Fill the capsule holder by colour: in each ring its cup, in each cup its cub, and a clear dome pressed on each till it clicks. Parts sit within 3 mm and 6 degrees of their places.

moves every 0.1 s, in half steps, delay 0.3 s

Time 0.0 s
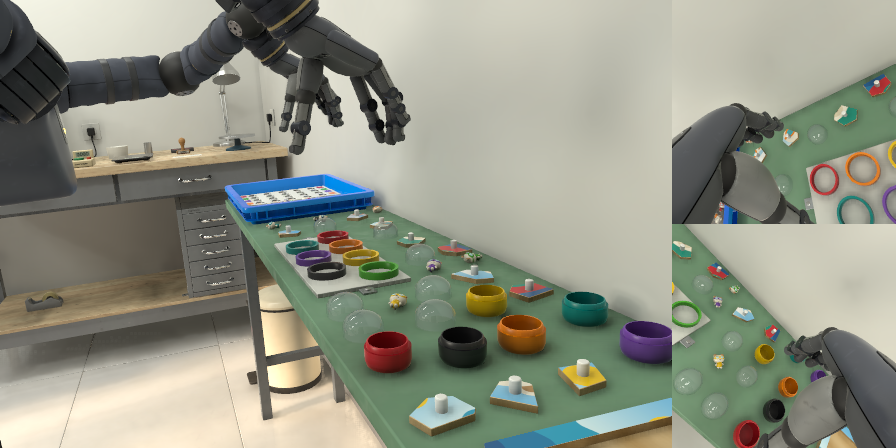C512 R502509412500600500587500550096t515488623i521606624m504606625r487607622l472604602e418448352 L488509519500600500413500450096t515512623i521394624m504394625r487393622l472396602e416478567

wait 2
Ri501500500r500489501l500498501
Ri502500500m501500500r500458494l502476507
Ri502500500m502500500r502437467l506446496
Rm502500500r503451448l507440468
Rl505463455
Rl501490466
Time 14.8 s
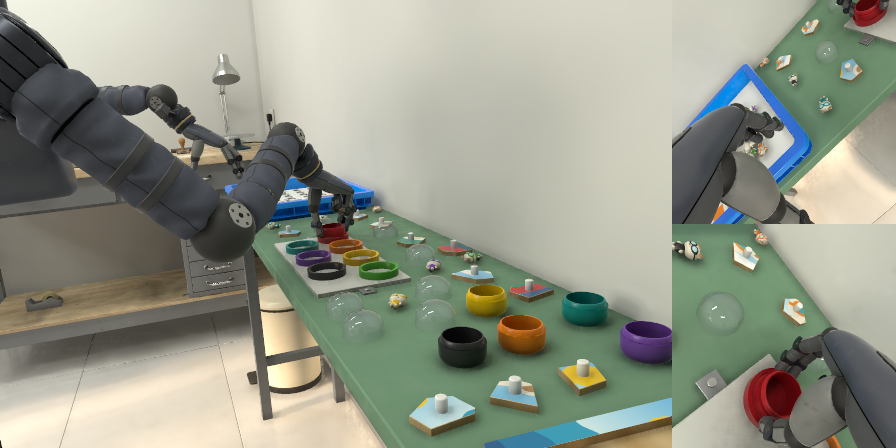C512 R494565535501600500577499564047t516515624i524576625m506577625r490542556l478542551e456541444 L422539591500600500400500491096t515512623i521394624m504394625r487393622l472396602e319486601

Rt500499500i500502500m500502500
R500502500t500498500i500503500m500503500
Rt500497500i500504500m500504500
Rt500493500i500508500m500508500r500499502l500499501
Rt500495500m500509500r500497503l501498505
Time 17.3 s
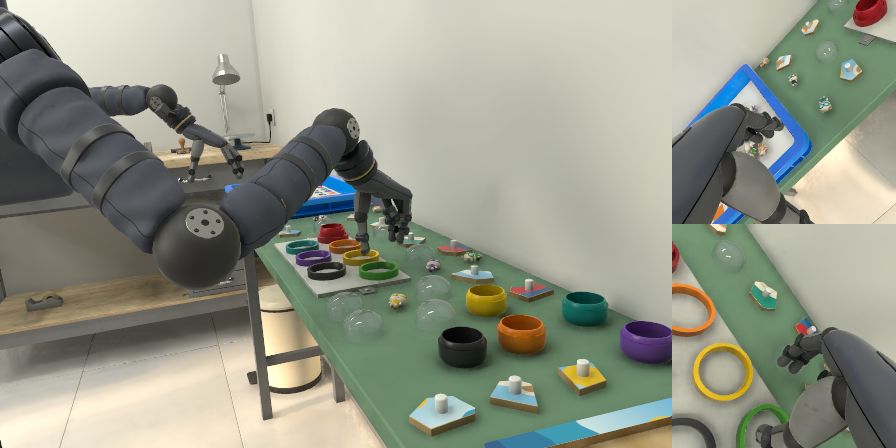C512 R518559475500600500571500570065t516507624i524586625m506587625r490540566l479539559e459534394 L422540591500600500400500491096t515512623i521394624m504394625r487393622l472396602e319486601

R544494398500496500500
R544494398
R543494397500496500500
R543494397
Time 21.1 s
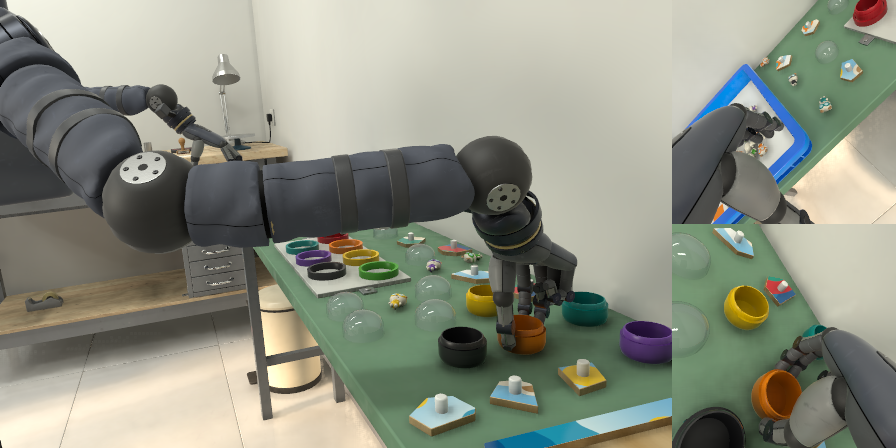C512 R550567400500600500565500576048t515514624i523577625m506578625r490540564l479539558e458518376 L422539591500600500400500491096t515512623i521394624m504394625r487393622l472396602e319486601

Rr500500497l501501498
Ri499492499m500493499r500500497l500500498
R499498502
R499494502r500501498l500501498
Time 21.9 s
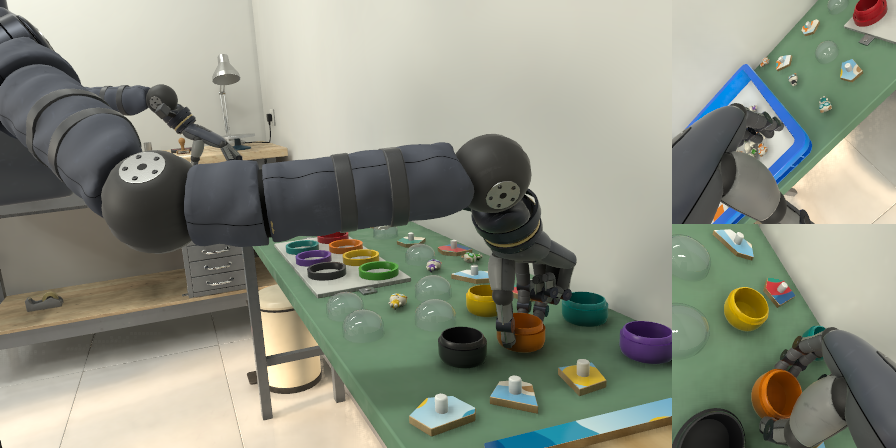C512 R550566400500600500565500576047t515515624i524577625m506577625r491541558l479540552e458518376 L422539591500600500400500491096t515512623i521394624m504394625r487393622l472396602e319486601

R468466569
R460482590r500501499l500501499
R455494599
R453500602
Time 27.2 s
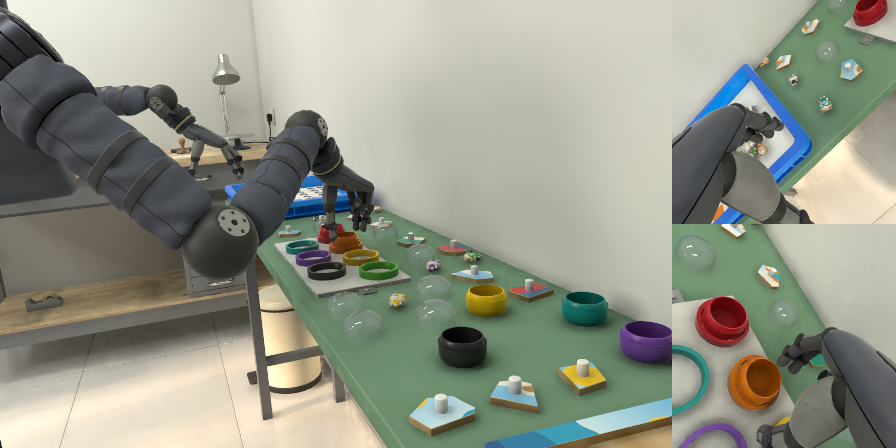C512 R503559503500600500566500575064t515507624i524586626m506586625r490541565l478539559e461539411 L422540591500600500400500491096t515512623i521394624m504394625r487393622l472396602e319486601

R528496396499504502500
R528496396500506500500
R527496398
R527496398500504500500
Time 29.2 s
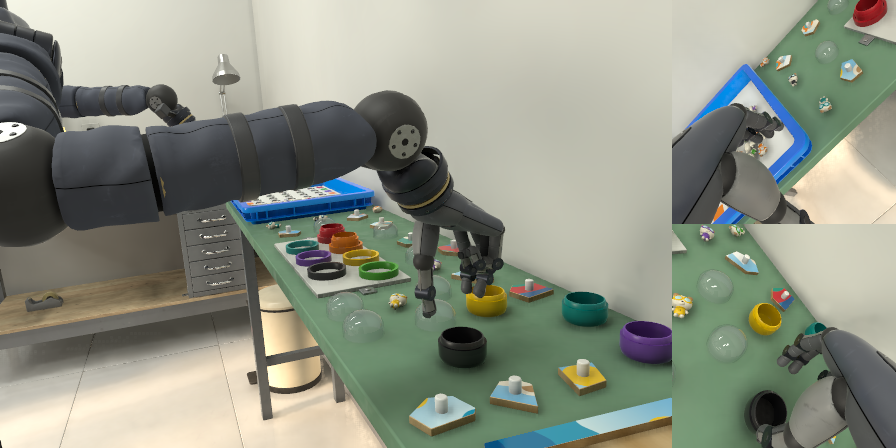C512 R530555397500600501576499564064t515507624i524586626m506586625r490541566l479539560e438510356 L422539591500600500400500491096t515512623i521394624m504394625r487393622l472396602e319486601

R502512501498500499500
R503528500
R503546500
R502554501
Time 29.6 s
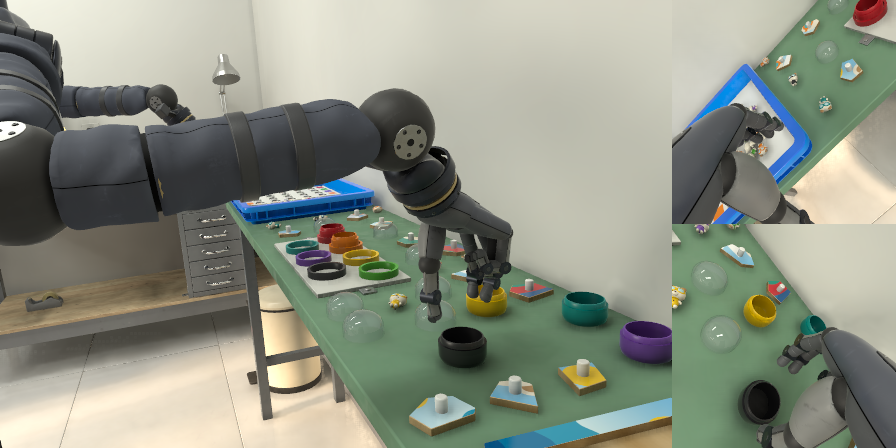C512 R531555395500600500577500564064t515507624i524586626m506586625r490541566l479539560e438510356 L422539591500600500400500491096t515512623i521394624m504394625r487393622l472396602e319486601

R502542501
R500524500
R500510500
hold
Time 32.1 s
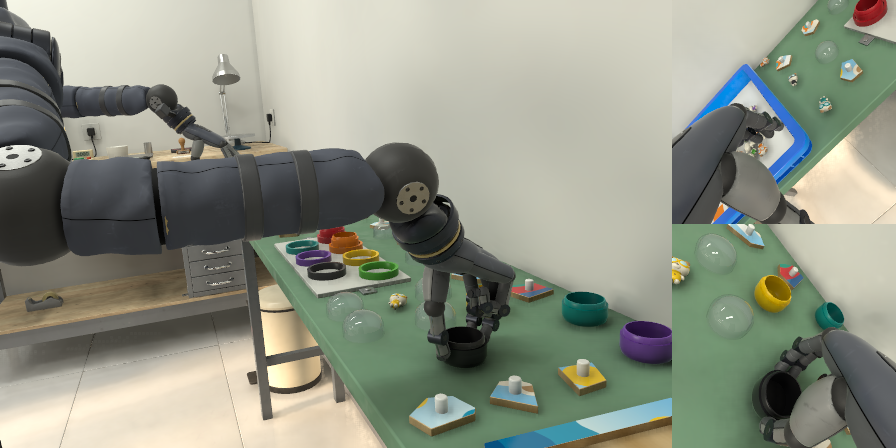C512 R531566395500600500577500564047t515514624i524576625m506577625r490541558l479539553e438514358 L422539591500600500400500491096t515512623i521394624m504394625r487393622l472396602e319486601

R483454532r500501499l500501499
R472462557
R461478578e495490494
R455492589t500515498i500493499r500501499l500501499e498492496
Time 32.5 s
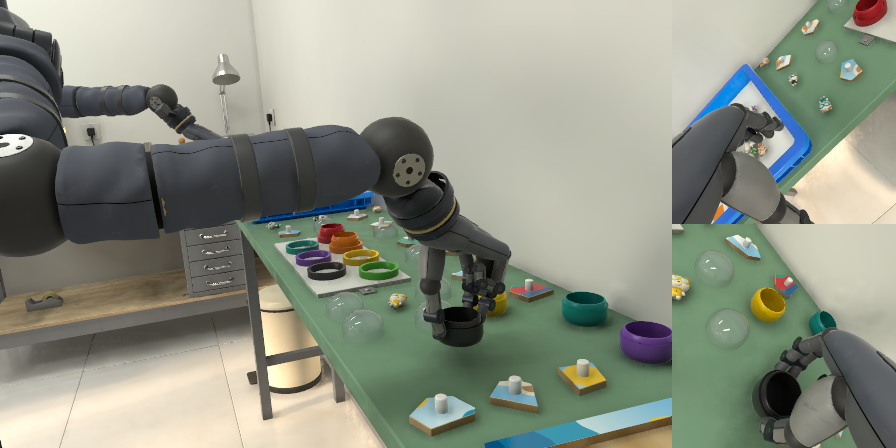C512 R530558398500600500577500564047t515515624i524575625m506577625r490541557l478540552e437511356 L422539591500600500400500491096t515512623i521394624m504394625r487393622l472396602e319486601

R452500594e504496501
R453500595e512496504
R453498595
R454498593
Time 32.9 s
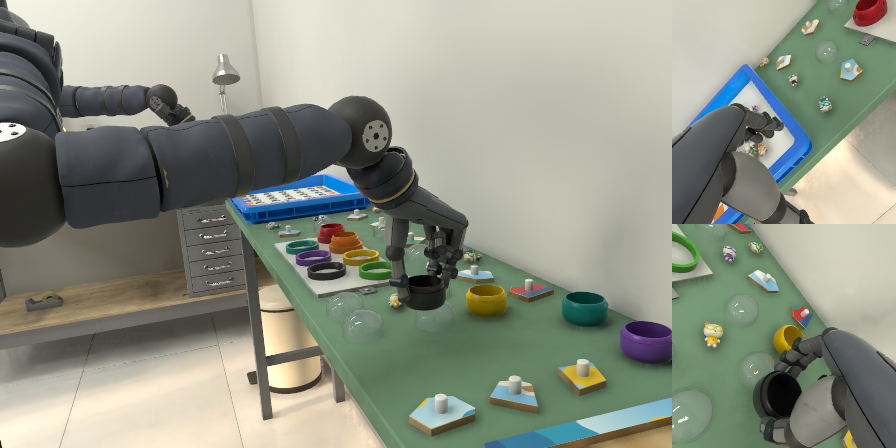C512 R520556417500600499577500564046t514515624i524575625m506577625r490542556l478542551e437509356 L422539591500600500400500491096t515512623i521394624m504394625r487393622l472396602e319486601

R454500593
R453500595
R453500595
R453498595
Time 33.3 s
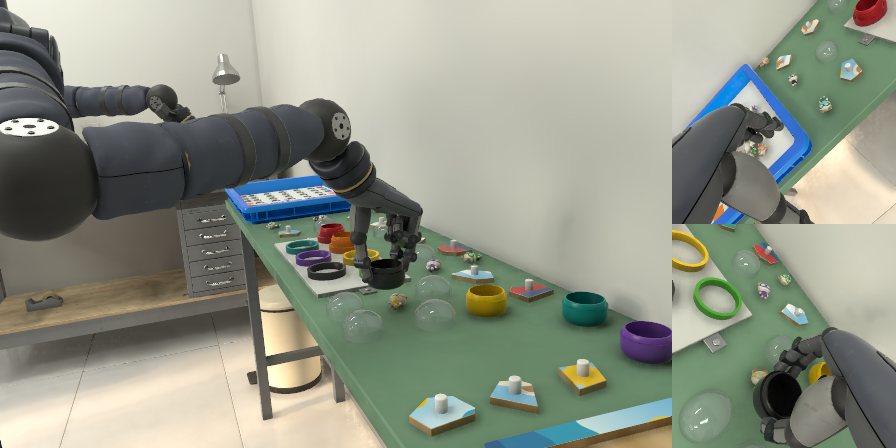C512 R511555437500600499577500564046t514515624i524575625m506577625r490543556l478542551e443510359 L422539591500600501400500491096t515512623i521394624m504394625r487393622l472396602e319486601

R452500594
R452500594
R455504589
R460508580t502515498
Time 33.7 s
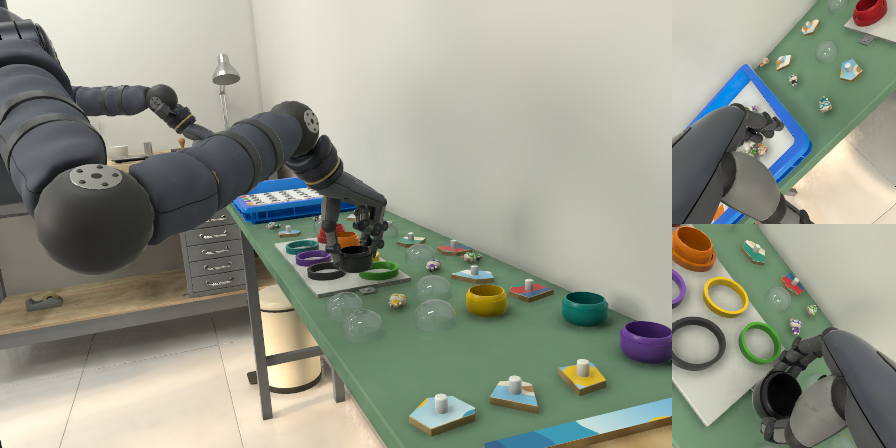C512 R501556458500600500577500564046t514515624i524575625m506577625r490543556l478542551e449523371 L422539591500600501400500491096t515512623i521394624m504394625r487393622l472396602e319486601

R470510560
R482510537
R491508516502500501500
hold
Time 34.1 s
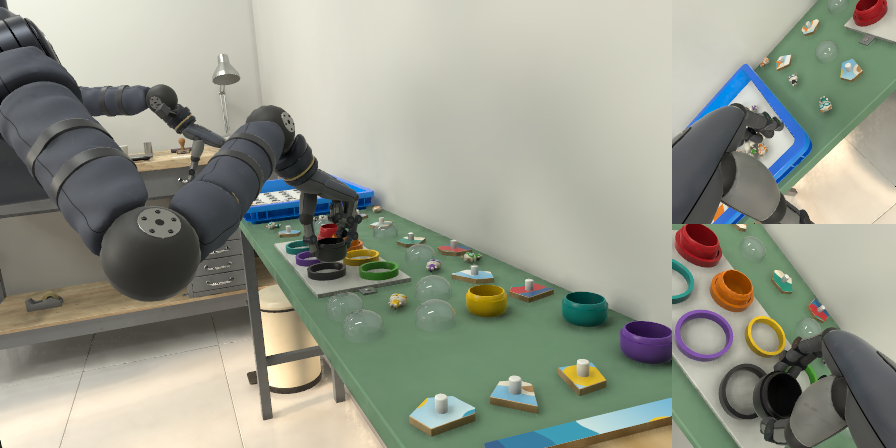C512 R492557475500600500577500564046t515515624i524575625m506577625r490543556l478542551e453534385 L422540591500600500400500491096t515512623i521394624m504394625r487393622l472396602e319486601

hold
hold
R500510500
R500518500
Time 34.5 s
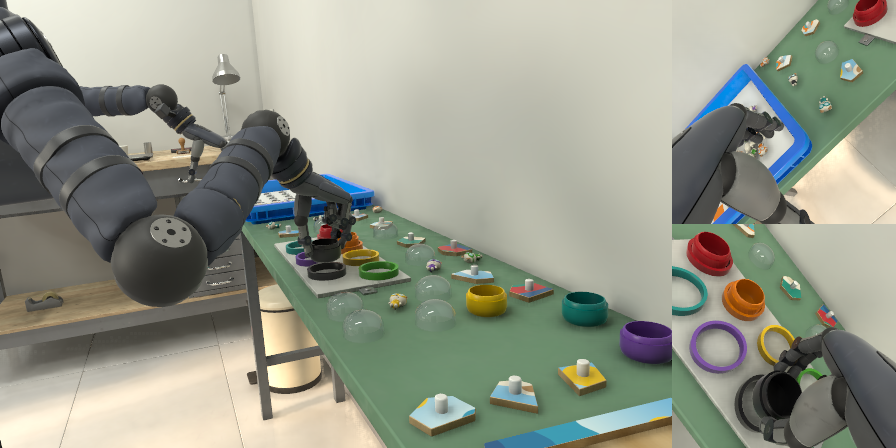C512 R491558477500600500577500564046t515515624i524575625m506577625r490543556l478542551e452535387 L422539591500600500400500491096t515512623i521394624m504394625r487393622l472396602e319486601

R498526499
R500530497
R500524500
R500514500
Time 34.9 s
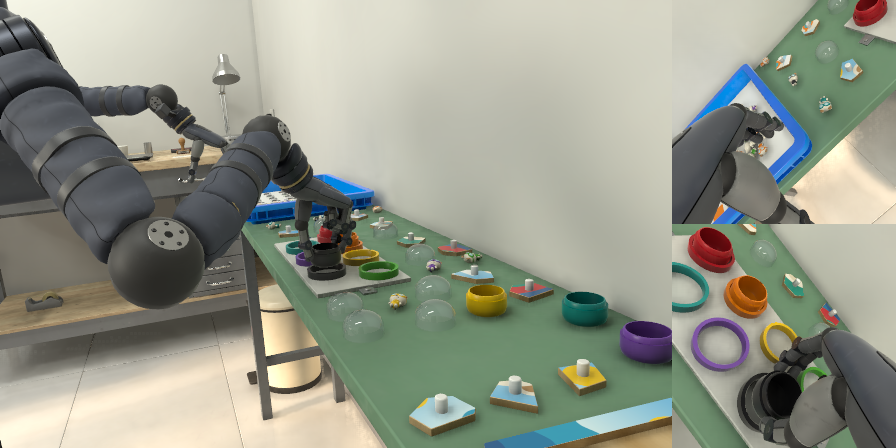C512 R491561477500600500577500564046t515515624i524575625m506577625r490543556l478542551e451536387 L422540591500600500400500491096t515512623i521394624m504394625r487393622l472396602e319486601

hold
hold
Rt501512499i499495499m500495499
Rt500504500i500498500m500498500
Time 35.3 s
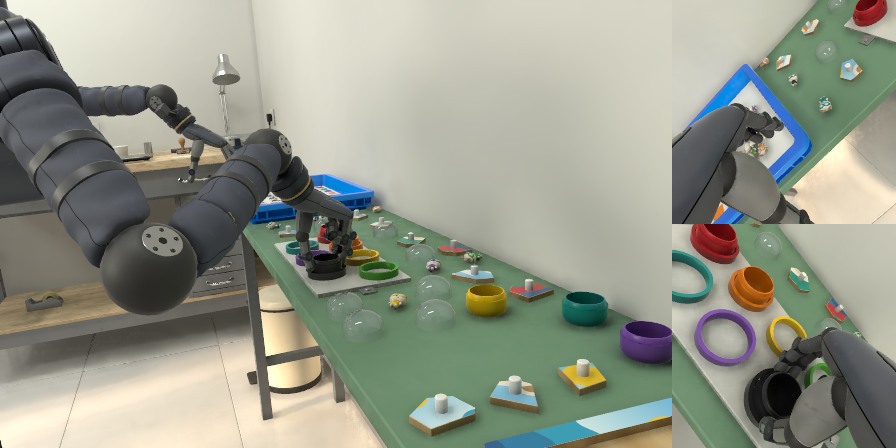C512 R491565477500600500577500564046t515515624i524575625m506577625r490543556l478542551e450537386 L422539591500600500400500491096t515512623i521394624m504394625r487393622l472396602e319486601

R501502498498500499500t500499500i500501500m500501500
Rt500498500i500502500m500502500
R500502500500500500500t500497500i500504500m500504500
Rt500496500i500505500m500504500
Rt500494500i500510500m500509500r500500503l501499504
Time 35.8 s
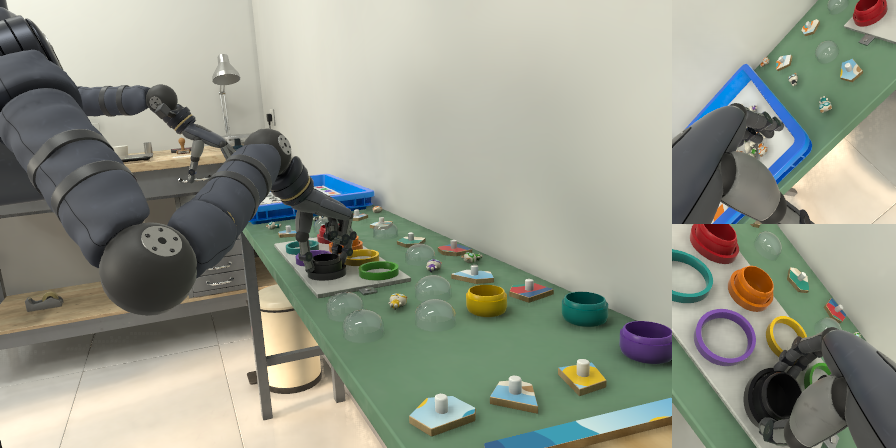C512 R491565476500600500577500564049t515513624i525576625m506578625r490543556l478542551e450537386 L422539591500600500400500491096t515512623i521394624m504394625r487393622l472396602e319486601

Rt500496500i499507500m500510501r500499504l500499503
Rt500498500m500506500r500498507l501498506
Rm499500500r500499504l500499503
R500498500m500498500r500500504l500500503
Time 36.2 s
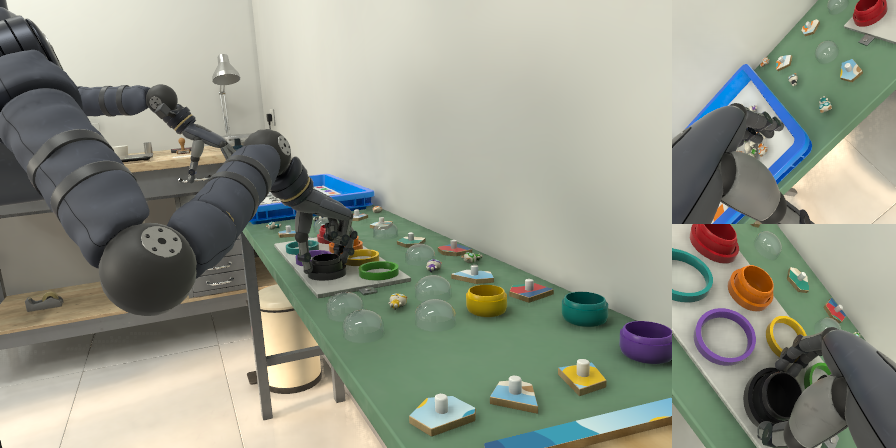C512 R491565476500600500577500564062t515508624i525584625m506585625r490542558l478541553e450537386 L422540591500600500400500491096t515512623i521394624m504394625r487393622l472396602e319486601

R504494498r500500502l500500502
R512488491500498500500t500501500r500500502l501499502
R531484473r500500502l501500501
R551482456500496500500l501500501
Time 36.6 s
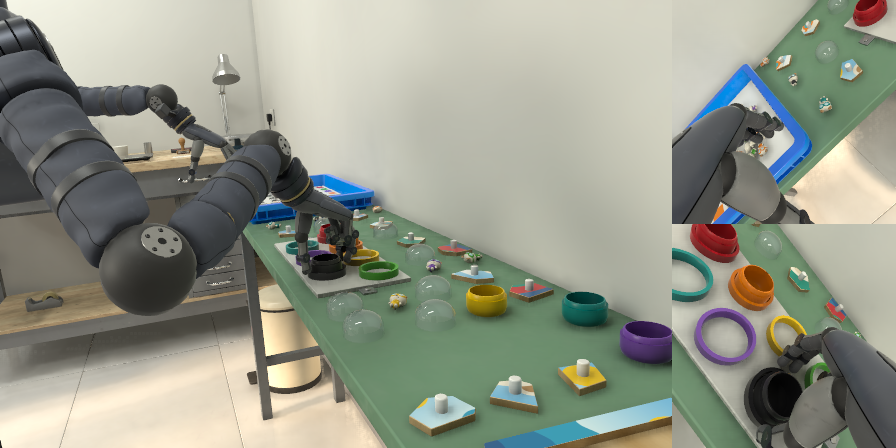C512 R491565476500600500577500564065t515507624i524586625m506587625r490541563l478540557e450537386 L422539591500600500400500491096t515512623i521394624m504394625r487393622l472396602e319486601

R570482440500494500500r500499501l500500501
R580484430500492500500
R585486427500492500500
R585488427500492500500
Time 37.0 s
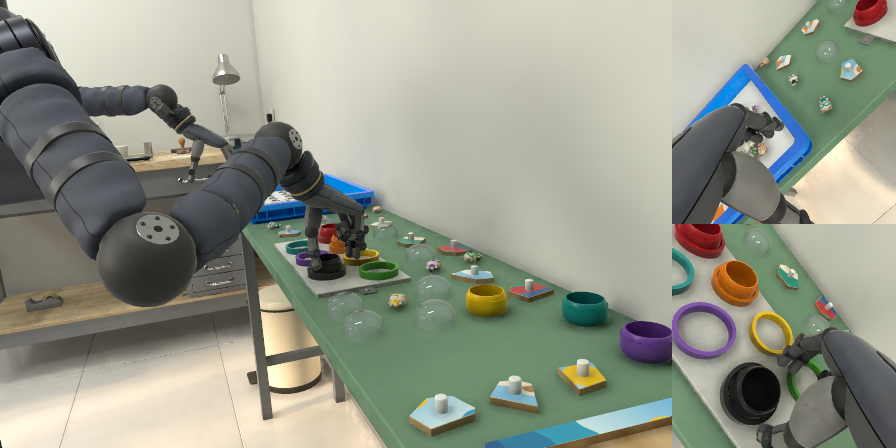C512 R499561470500600500575500566064t515507624i524586625m506587625r490541566l479539559e452530380 L422540591500600500400500491096t515512623i521394624m504394625r487393622l472396602e319486601

R585488427500492500500
R585488427501492498500
R585488427501494498500
R585486427500494500500
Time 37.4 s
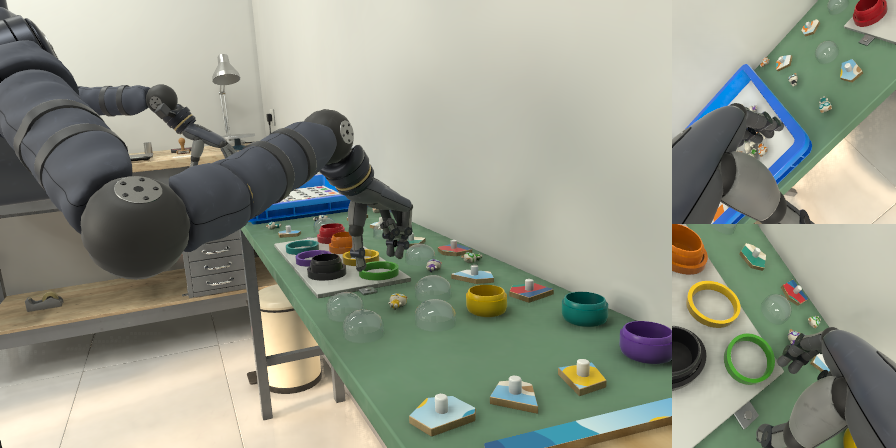C512 R517558454500600500571500570064t515507624i524586625m506587625r490540566l479539560e453521373 L422539591500600500400500491096t515512623i521394624m504394625r487393622l472396602e319486601

R582488432498492499500
R575490437498492499500
R556492452
R536494469500496500500
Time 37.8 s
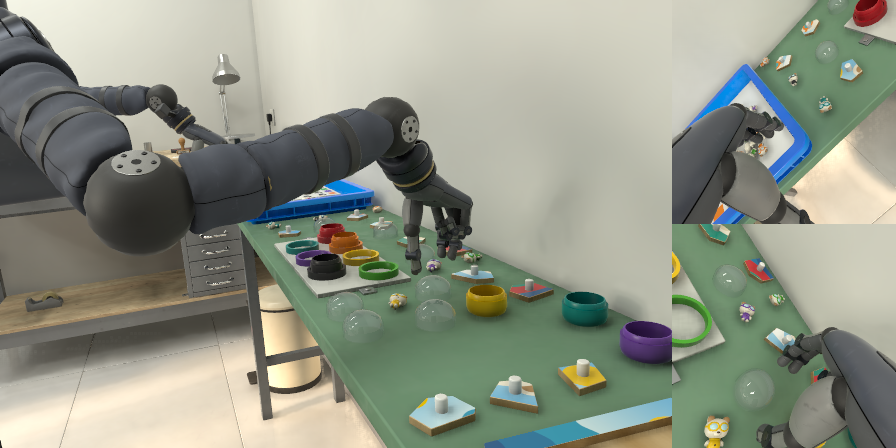C512 R536556438500600501567500574064t515507624i524586625m506587625r490540566l479539560e457517374 L422539591500600500400500491096t515512623i521394624m504394625r487393622l472396602e319486601

R516496485
R505498496498500499500
R500500500
hold
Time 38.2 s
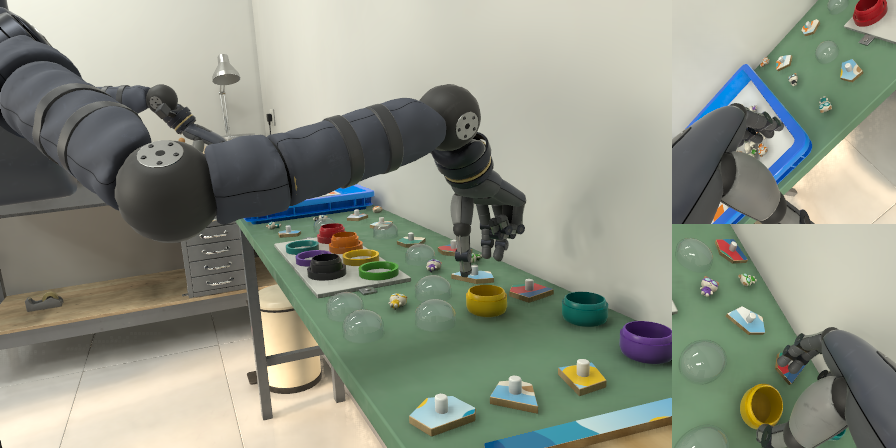C512 R547554429500600501564500577064t515507624i524586625m506587625r490540566l479539560e461516378 L422540591500600500400500491096t515512623i521394624m504394625r487393622l472396602e319486601

R500502500
R500514500
R500530500
R500548500
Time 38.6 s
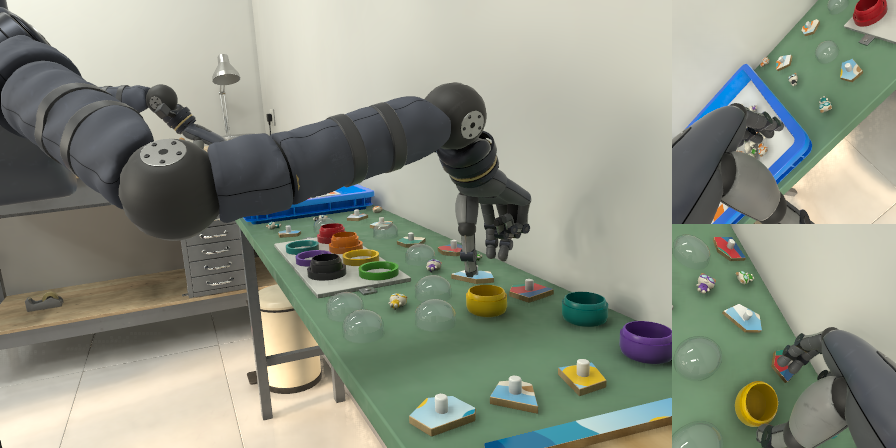C512 R547554428500600500565500576064t515507624i524586625m506587625r490540566l479539560e461516378 L422540591500600500400500491096t515512623i521394624m504394625r487393622l472396602e319486601

R503556500
R500546500
R500528500
R500510500
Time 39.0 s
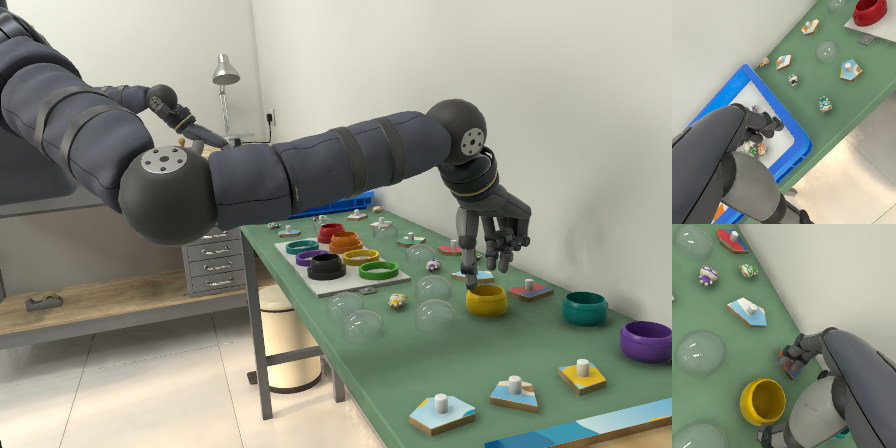C512 R547562428500600500565500576064t515507624i524586625m506587625r490540566l479539560e460519380 L422539591500600500400500491096t515512623i521394624m504394625r487393622l472396602e319486601

hold
hold
Rt500505500i500495500m500495500
hold
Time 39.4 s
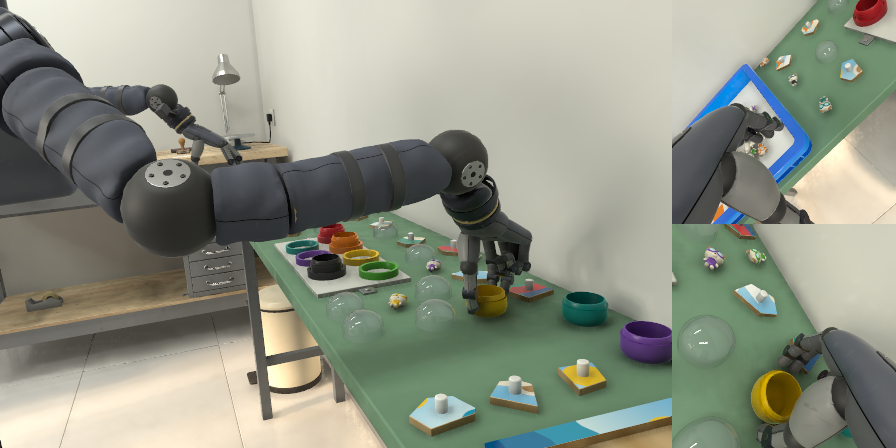C512 R547567428500600500565500576064t515507624i524586625m506587625r490540566l479539560e460521380 L422539591500600500400500491096t515512623i521394624m504394625r487393622l472396602e319486601

Ri500495500m500495500
Rt500504500i500495500m500495500
Rt500504500i500495500m500495500
Rt500504500i500495500m500495500
Rt500499500i500495500m500499500
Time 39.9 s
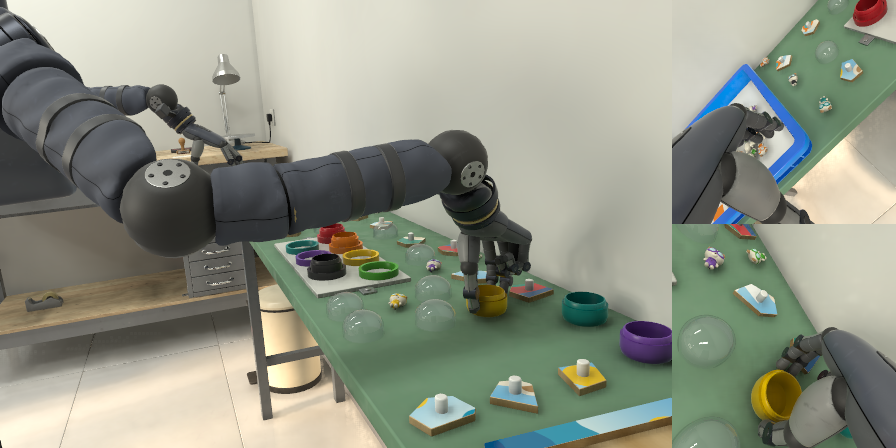C512 R547567428500600500565500576054t515512624i524581625m506581625r490540566l479539560e460521380 L422539591500600500400500491096t515512623i521394624m504394625r487393622l472396602e319486601

Rt500505500i500499500m500498500
Rt501511499i500497500m500496499r500500497l500500498
Rt501517498i499495499m500494498l501500497
Rt501515498i499494499r500500497
Rt501515498i499491499m500491498r500500497l501501497
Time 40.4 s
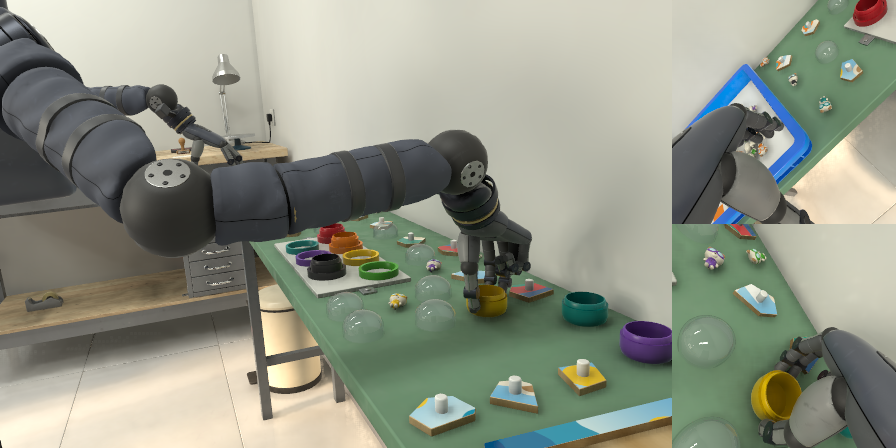C512 R547567428500600500565500576049t515513625i524577626m506578626r490540566l479539560e460521380 L422539591500600500400500491096t515512623i521394624m504394625r487393622l472396602e319486601

Rr500500497
Rt501515498r500500497l500500498
Ri499492499r500500497l500500498
R500498500
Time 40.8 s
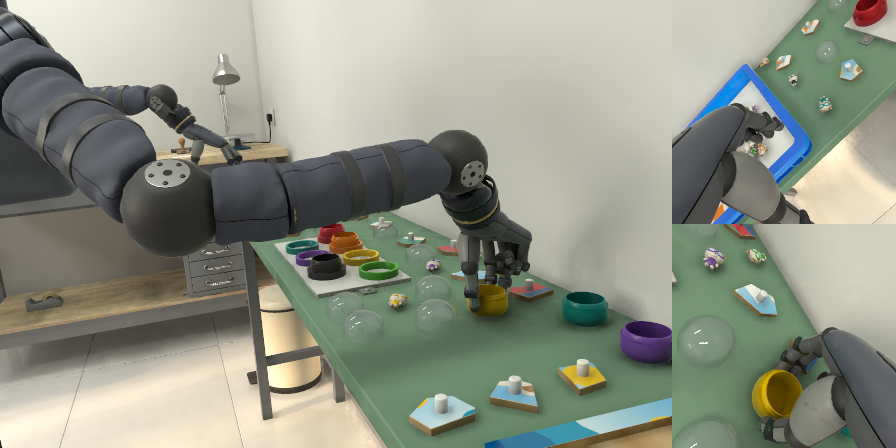C512 R547567428500600500565500576047t515515624i524576626m506577625r490540562l479540556e460521380 L422540591500600500400500491096t515512623i521394624m504394625r487393622l472396602e319486601

R500492500r500501498l500501498
R499478502
R496462505
R488454519r499501499l500501499
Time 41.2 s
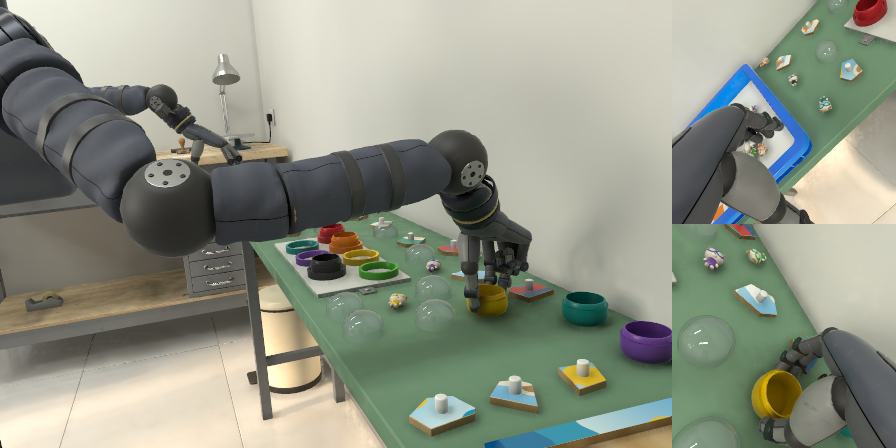C512 R547567428500600500565500576047t515515625i524576626m507577625r491540558l479540553e460520380 L422540591500600500400500491096t515512623i521394624m504394625r487393622l472396602e319486601

R475456539
R461470558
R452486574r500501499
R447496583
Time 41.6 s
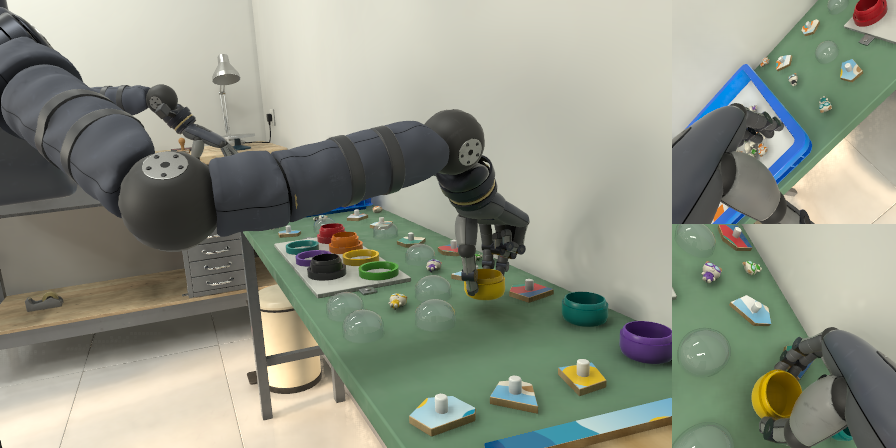C512 R545559431500600500565500576047t515515625i524576626m507577625r490541557l478541552e460518379 L422539591500600500400500491096t515512623i521394624m504394625r487393622l472396602e319486601

R445500586
R445500586
R443500585
R445500586
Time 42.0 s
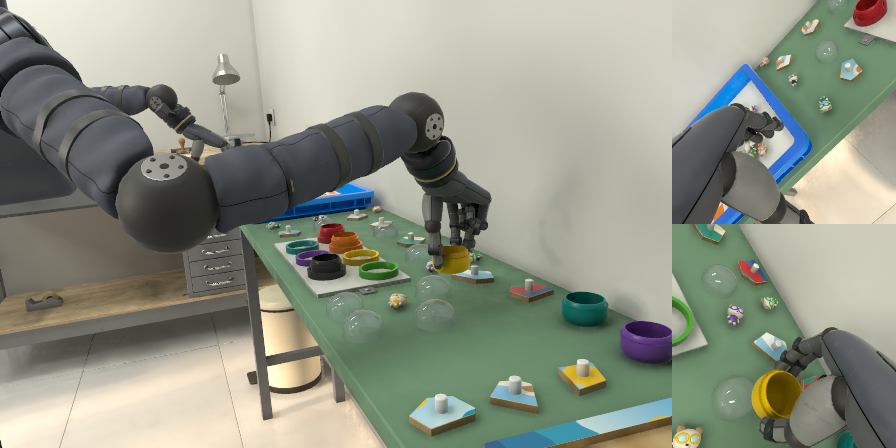C512 R535556448500600500565500576047t515515625i524576626m507577625r490542556l478542551e460521380 L422539591500600500400500491096t515512623i521394624m504394625r487393622l472396602e319486601

R445500586
R445500586
R446500585
R447500583
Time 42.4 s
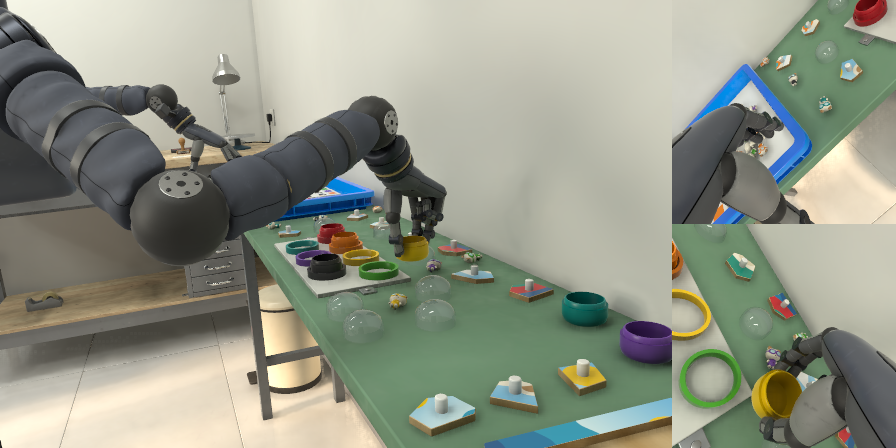C512 R523556466500600500565500576047t515515625i524576626m507577625r490542556l478542551e461526387 L422539591500600501400500491096t515512623i521394624m504394625r487393622l472396602e319486601

R448506579
R459510564
R472512544
R484510521
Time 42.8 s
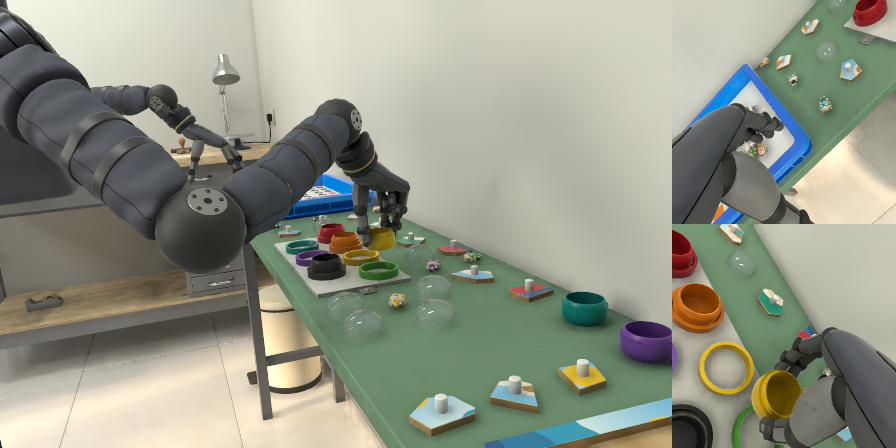C512 R512556484500600500565500576047t515515625i524576626m507577625r490542556l478542551e463532399 L422539591500600501400500491096t515512623i521394624m504394625r487393622l472396602e319486601

R494504508
hold
hold
R501508498
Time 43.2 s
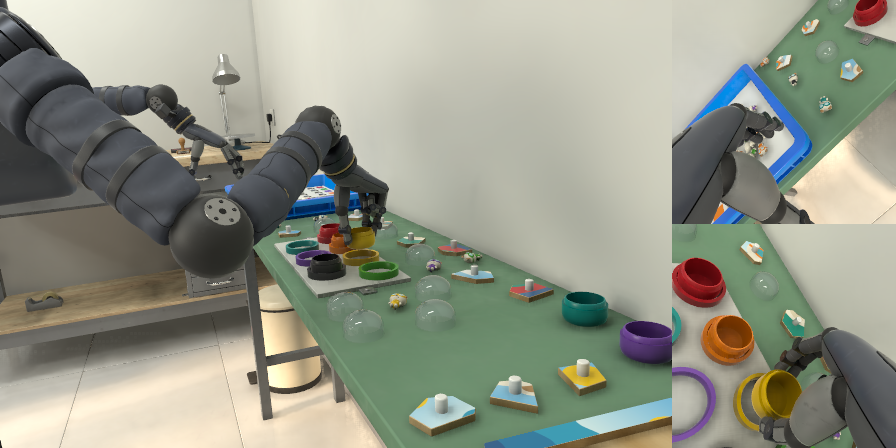C512 R507558493500600500565500576047t515515625i524576626m507577625r490542556l478542551e462534403 L422540591500600500400500491096t515512623i521394624m504394625r487393622l472396602e319486601

R501518498
R500526497
R500528497
R500522500
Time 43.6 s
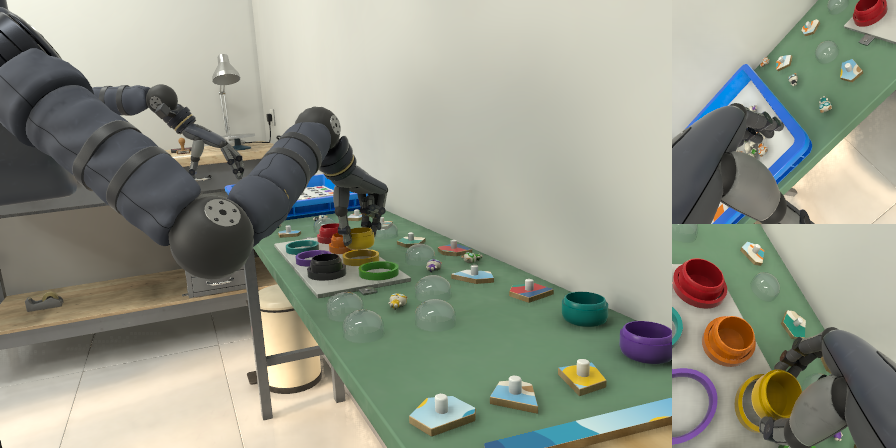C512 R507559493500600500565500576047t515515625i524576626m507577625r490542556l478542551e462535403 L422540591500600500400500491096t515512623i521394624m504394625r487393622l472396602e319486601

R500514500
hold
hold
Rt501512498i500494499m500494499r500501500
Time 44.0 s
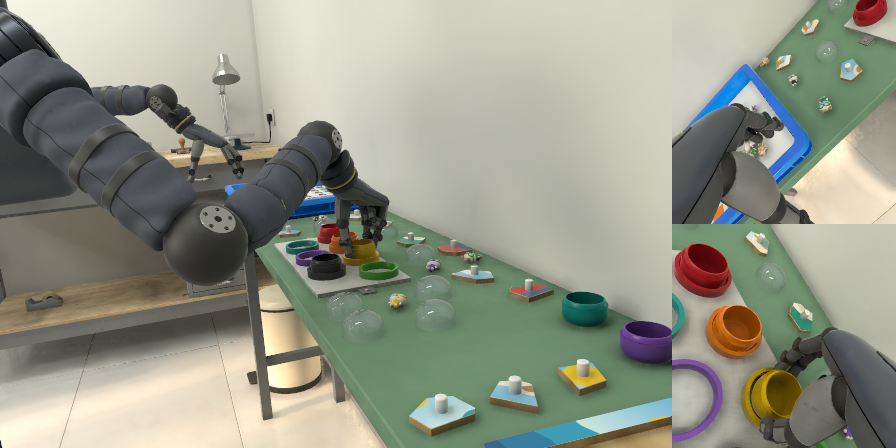C512 R507564492500600500565500576047t515515625i524576626m507577625r490542556l478542551e460536403 L422539591500600500400500491096t515512623i521394624m504394625r487393622l472396602e319486601

Rt500504500i500498500m500498500
Rt500499500i500501500m500501500r500499500
Rt500498500i500502500m500502500r500499500
Rt500498500i500504500m500504500
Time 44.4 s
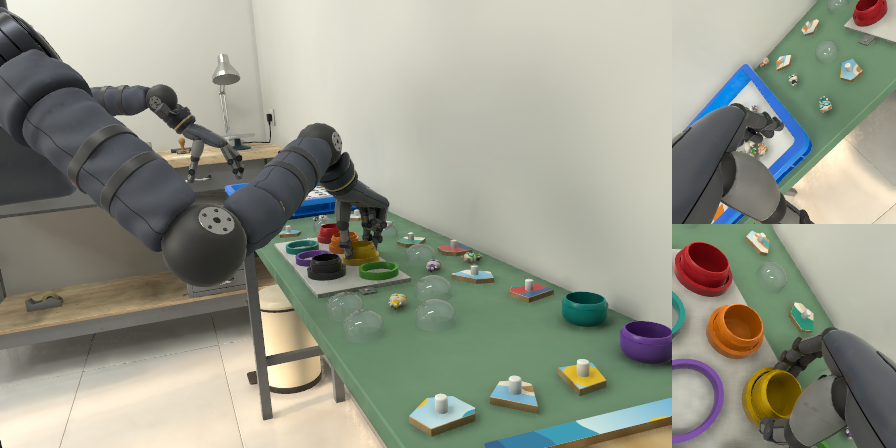C512 R507565492500600500565500576048t515513625i524576626m507577625r490543556l478542551e460536402 L422539591500600500400500491096t515512623i521394624m504394625r487393622l472396602e319486601

Rt500497500i500505500m500505500
R500502500t500494500i500509500m500510500r500500503l500499501
Rt500496500m500510501r500499504l501498505
Ri500504500m500506500r500499507l500499504
Rm499500500l500499503
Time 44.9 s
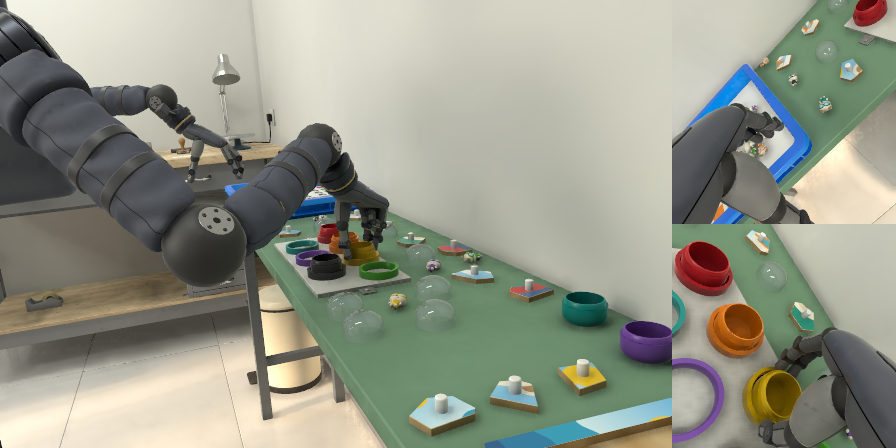C512 R507565492500600500565500576055t515510625i524581626m507580625r490542556l478542551e460536402 L422539591500600500400500491096t515512623i521394624m504394625r487393622l472396602e319486601

Rm500498500r500500504l500500502
R501492498
R508484493502504501500r500500502l500500502
R521476478502514501500
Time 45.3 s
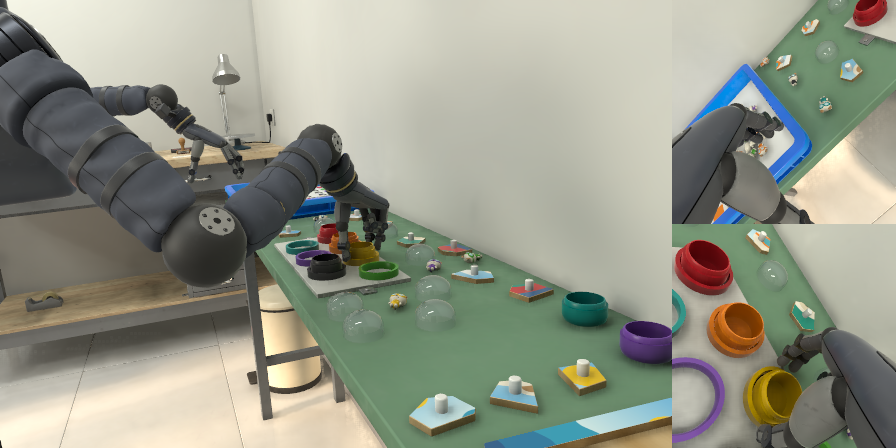C512 R507565492500600500565500576065t515507625i524587626m506588625r490540564l478540556e460536402 L422540591500600500400500491096t515512623i521394624m504394625r487393622l472396602e319486601

R535474461502522501500l500500502
R547480445503530502500l501500501
R554490438503536502500
R558494433503538502500
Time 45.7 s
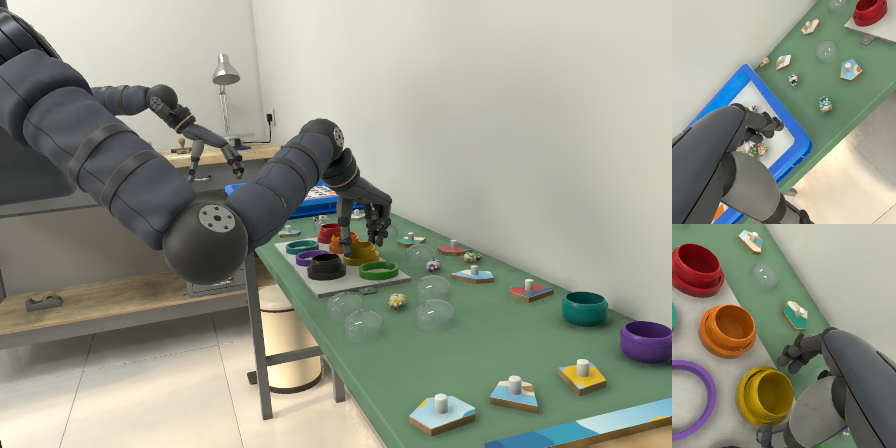C512 R510561489500600501570500572065t515507625i524587626m507587625r490540566l478540558e461534400 L422540591500600500400500491096t515512623i521394624m504394625r487393622l472396602e319486601

R559494435503538502500
R558494436503538502500
R557496435503538502500
R557496435502538501500l500499501
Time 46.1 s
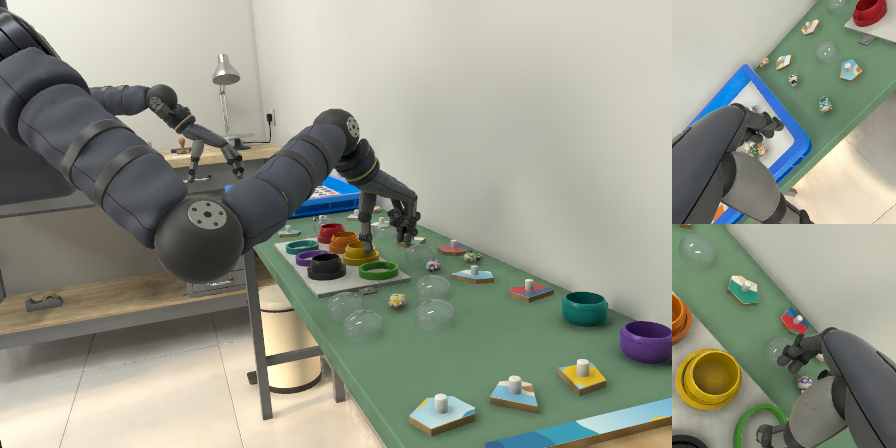C512 R521559476498600504586500551065t515507625i524587626m507587625r490540566l479540559e460532395 L422539591500600500400500491096t515512623i521394624m504394625r487393622l472396602e319486601

R558494433503538500500
R559494435504538501500
R557496435504538501500
R555496437503538500500
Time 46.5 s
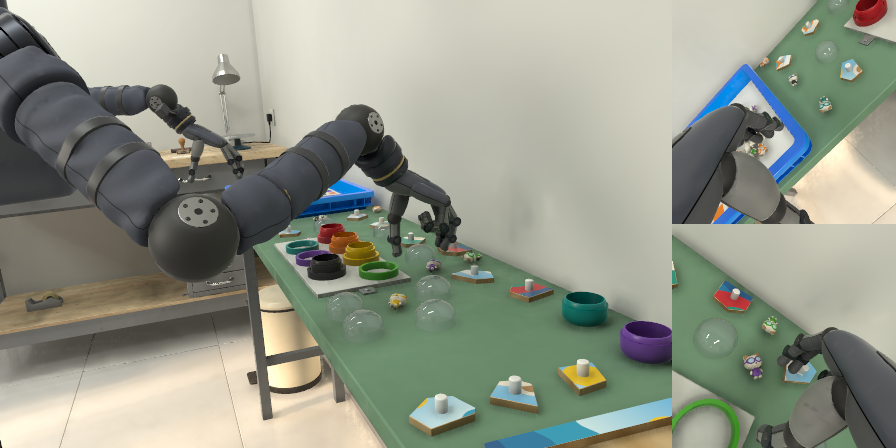C512 R534558462498600507597500525065t515507625i524587626m507587625r490540566l479539560e460531393 L422539591500600500400500491096t515512623i521394624m504394625r487393622l472396602e319486601

R557494435503538500500
R557494435504538498500
R557494435504538498500
R555496437503538500500
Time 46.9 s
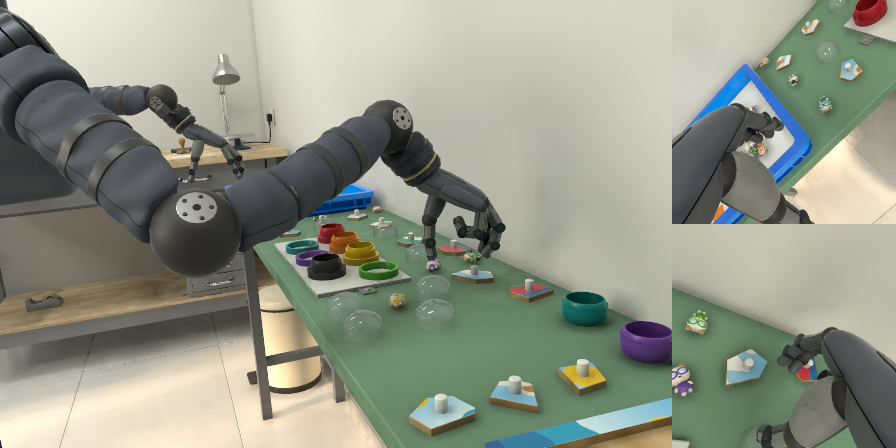C512 R546557448500599510600501497065t515507625i524587626m507587625r490540566l479539560e462529393 L422539591500600500400500491096t515512623i521394624m504394625r487393622l472396602e319486601

R558494436501538498500
R558494436502538497500
R555494437502538497500
R554496438502536497500
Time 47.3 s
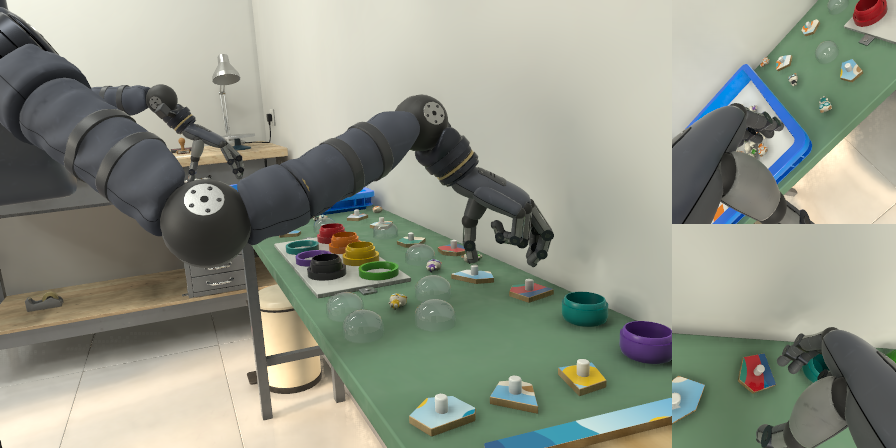C512 R558556434503599513595501469065t515507625i524587626m507587625r490540566l479539560e465527396 L422539591500600500400500491096t515512623i521394624m504394625r487393622l472396602e319486601

R551496443502534497500
R537496458502526497500
R523496472501516498500
R511498488
